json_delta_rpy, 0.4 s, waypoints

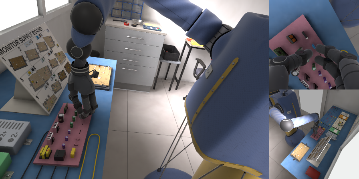R 615 70 60, -4 -1 -100, -86 50 3, 4, tips 0 -15 176, 15 13 178, -15 12 178. Camera 427 577 531, 0 -84 -53, -98 -11 17

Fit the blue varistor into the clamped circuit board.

{"arm": {"position": {"x": -0.7, "y": 0.1, "z": -23.4}, "rotation": {"roll": 0.0, "pitch": 0.0, "yaw": 0.1}, "thumb": {"thumb_x": 0.0, "thumb_y": 0.1, "thumb_z": 0.0}, "index": {"index_x": 0.0, "index_y": 0.5, "index_z": -0.4}, "middle": {"middle_x": 0.0, "middle_y": 0.3, "middle_z": 0.1}}}
